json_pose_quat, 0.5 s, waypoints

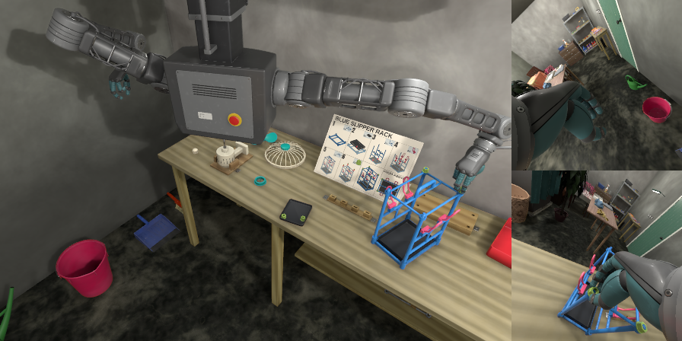R 38 -826 299, -1 0 -100, -79 62 0, 11, tips 14 34 124, 24 59 125, 6 60 125, -10 43 56. L 113 522 453, -1 1 -100, 95 -30 -1, 26, tips 15 -26 124, 24 -68 126, 6 -67 125, -10 -40 66. Base. Camera -968 -420 1078, 74 25 -63, 29 -96 -3
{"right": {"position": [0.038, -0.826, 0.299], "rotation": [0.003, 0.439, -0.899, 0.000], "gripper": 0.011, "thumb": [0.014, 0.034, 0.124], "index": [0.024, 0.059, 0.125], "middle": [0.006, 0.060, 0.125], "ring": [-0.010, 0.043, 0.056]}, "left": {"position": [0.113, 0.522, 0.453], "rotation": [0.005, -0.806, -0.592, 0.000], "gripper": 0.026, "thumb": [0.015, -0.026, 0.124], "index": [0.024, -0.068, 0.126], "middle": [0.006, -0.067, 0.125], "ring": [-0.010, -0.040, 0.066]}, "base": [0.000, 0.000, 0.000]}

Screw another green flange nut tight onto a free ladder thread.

{"right": {"position": [0.037, -0.825, 0.300], "rotation": [0.006, 0.188, -0.982, 0.000], "gripper": 0.000, "thumb": [0.016, 0.045, 0.121], "index": [0.023, 0.054, 0.123], "middle": [0.006, 0.056, 0.124], "ring": [-0.010, 0.043, 0.055]}, "left": {"position": [0.113, 0.523, 0.453], "gripper": 0.027, "thumb": [0.015, -0.025, 0.124], "middle": [0.006, -0.068, 0.125], "ring": [-0.010, -0.041, 0.065]}}
